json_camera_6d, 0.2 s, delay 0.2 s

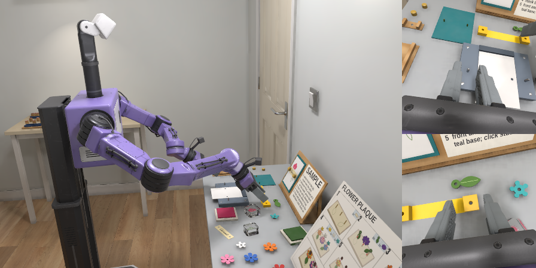R 246 244 1428, 68 69 27, 5 32 -95, 46. L 66 164 1575, 84 49 21, 5 32 -95, 26. Base. Camera 750, -5 -95 -32
{"right": {"position": [0.246, 0.244, 1.428], "rotation": [0.734, -0.653, -0.184, 0.047, 0.319, -0.946], "gripper": 0.046}, "left": {"position": [0.066, 0.164, 1.575], "rotation": [0.533, -0.811, -0.242, 0.052, 0.317, -0.947], "gripper": 0.026}, "base": [0.000, 0.000, 0.000]}

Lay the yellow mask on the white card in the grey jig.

{"right": {"position": [0.265, 0.270, 1.437], "rotation": [0.732, -0.655, -0.185, 0.047, 0.319, -0.946], "gripper": 0.046}, "left": {"position": [0.066, 0.165, 1.575], "rotation": [0.533, -0.811, -0.242, 0.052, 0.316, -0.947], "gripper": 0.026}, "base": [0.000, 0.000, 0.000]}
